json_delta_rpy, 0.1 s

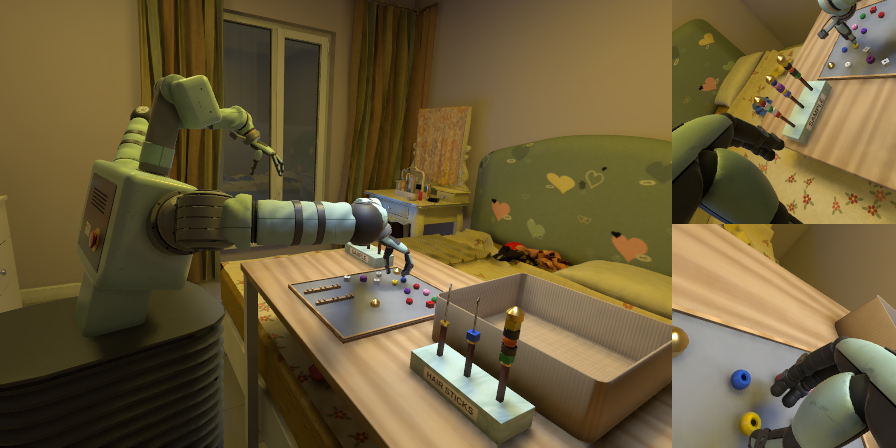R 680 -244 832, -1 -1 -100, 60 -80 0, 30, tips 13 18 105, 18 61 106, 3 62 106. L 530 241 1077, 0 0 -100, -77 64 0, 81, tips 13 10 103, 18 -89 104, 3 -90 105. Base. Camera -140 -858 1209, 66 71 -23, 74 -67 5

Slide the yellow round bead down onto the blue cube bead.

{"right": {"position": {"x": -0.7, "y": 0.2, "z": -1.7}}}
